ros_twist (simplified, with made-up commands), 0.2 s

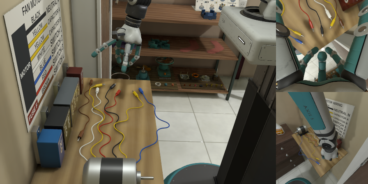R 515 -88 103, 21 11 -97, 5 -99 -10, 89, tips 0 -119 127, 112 -36 129, 11 15 146, 13 -17 94, -18 -6 147. Base. Camera 492 847 556, -4 -85 -53, -100 1 7

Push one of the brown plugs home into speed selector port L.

twist: {linear: {x: 0.069, y: 0.072, z: -0.030}, angular: {x: -0.33, y: -0.26, z: -0.58}}
gripper: {position: 0.089}
thumb: {thumb_x: 0.000, thumb_y: 0.000, thumb_z: 0.000}
index: {index_x: 0.000, index_y: 0.000, index_z: 0.000}
middle: {middle_x: 0.000, middle_y: 0.000, middle_z: 0.000}
ring: {ring_x: 0.000, ring_y: 0.000, ring_z: 0.000}
little: {little_x: 0.000, little_y: 0.000, little_z: 0.000}
cmd_vel: {linear: {x: 0.000, y: 0.000}, angular: {z: 0.00}}
